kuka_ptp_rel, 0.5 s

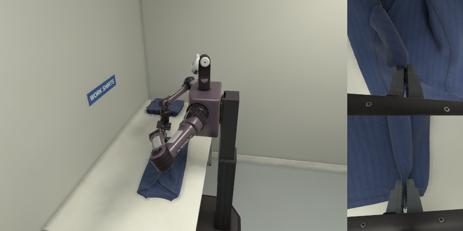R joints 67 63 -95 114 -63 -28 40, 409 -255 850, 18 -1 -98, 98 8 18, 5. L joints 60 68 -89 138 -72 -34 50, 297 201 891, 16 -5 -99, -96 22 -17, 4. Torso joints 784. Base. Camera -84 1341 1909, 21 -86 -47, -97 -22 -4

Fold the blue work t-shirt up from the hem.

R: PTP_REL {A1 -2.34, A2 1.41, A3 -1.31, A4 1.13, A5 4.35, A6 -2.66, A7 -1.94}
R: GRIP(4.7)
L: PTP_REL {A1 -5.74, A2 -3.16, A3 -2.37, A4 -2.38, A5 1.40, A6 -6.04, A7 10.33}
L: GRIP(4.0)
SET_torso({t1 0.9})
